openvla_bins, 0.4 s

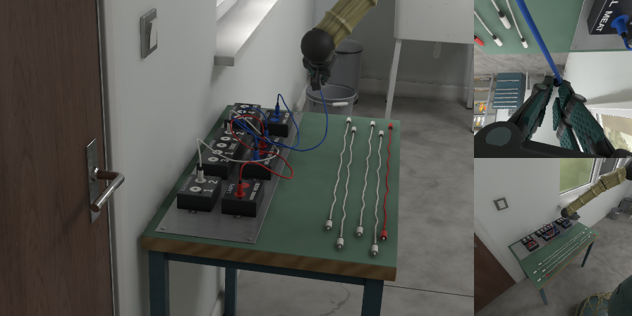R 239 -236 2109, 16 19 97, -89 -40 22, 12. Camera 802, 2 -92 -40

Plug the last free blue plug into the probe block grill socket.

100 120 118 86 151 195 0
